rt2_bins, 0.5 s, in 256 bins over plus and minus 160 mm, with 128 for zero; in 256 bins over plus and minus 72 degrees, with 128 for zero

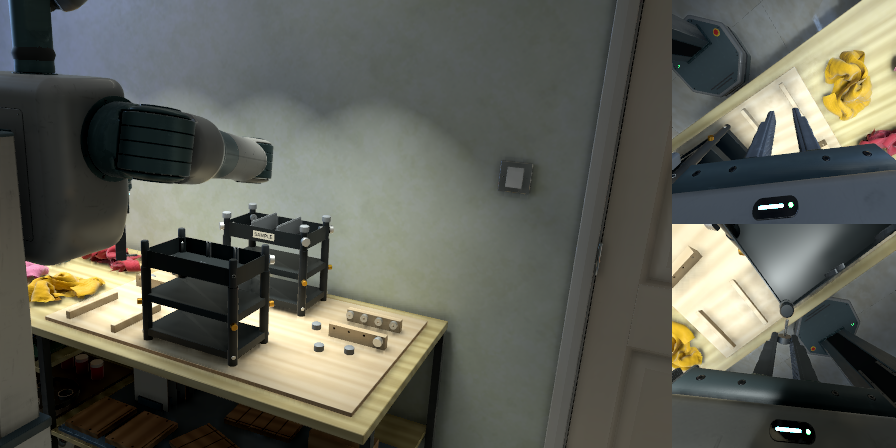R 403 194 1035, 0 0 -100, -70 -71 1, 23. L 462 419 1012, 0 0 -100, 42 91 0, 32. Base. Camera -626 -879 1511, 87 41 -26, 44 -90 5

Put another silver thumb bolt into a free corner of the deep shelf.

0 129 128 127 128 128 127 255 128 128 128 128 128 128 191 128 128 128
